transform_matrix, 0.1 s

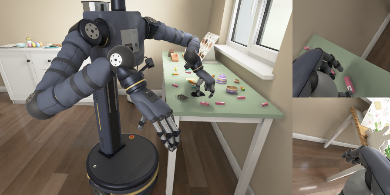R 509 -353 168, 0 0 -100, 100 0 0, 96, tips 15 -12 123, 21 106 124, 4 106 125, -13 107 122, -28 104 102. L 468 193 68, -1 0 -100, -100 -9 1, 28, tips 16 -16 124, 16 -75 125, 6 -43 73, -10 -41 65, -21 -40 58. Base. Camera 715 -688 472, -53 73 -44, 81 59 0
right matrix: -0.001 1.000 0.000 0.509 1.000 0.001 0.000 -0.353 0.000 0.000 -1.000 0.168; gripper: 0.096; thumb: 0.015 -0.012 0.123; index: 0.021 0.106 0.124; middle: 0.004 0.106 0.125; ring: -0.013 0.107 0.122; little: -0.028 0.104 0.102
left matrix: 0.092 -0.996 -0.007 0.468 -0.996 -0.092 0.001 0.193 -0.002 0.006 -1.000 0.068; gripper: 0.028; thumb: 0.016 -0.016 0.124; index: 0.016 -0.075 0.125; middle: 0.006 -0.043 0.073; ring: -0.010 -0.041 0.065; little: -0.021 -0.040 0.058
base: 0.000 0.000 0.000

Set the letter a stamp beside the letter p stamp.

right matrix: -0.001 1.000 0.000 0.509 1.000 0.001 -0.001 -0.353 -0.001 0.000 -1.000 0.168
left matrix: 0.092 -0.996 -0.005 0.471 -0.996 -0.092 0.002 0.203 -0.003 0.005 -1.000 0.054; gripper: 0.041; thumb: 0.015 -0.009 0.124; index: 0.015 -0.085 0.125; middle: 0.006 -0.043 0.075; ring: -0.010 -0.040 0.066; little: -0.021 -0.039 0.060
